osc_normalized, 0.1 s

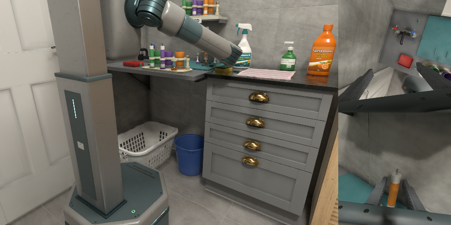R 865 -92 987, 84 49 -24, 50 -86 0, 46. L 497 262 1335, 7 31 -95, 42 -87 -25, 128. Base. Camera -654 -836 1093, 76 55 -35, 58 -81 -1

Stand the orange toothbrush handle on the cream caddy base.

[0.000, 0.000, 0.000, 0.000, 0.000, 0.000, 0.69, 0.000, 0.000, 0.000, 0.000, 0.000, 0.000, -1.00, 0.000, 0.000, 0.000]
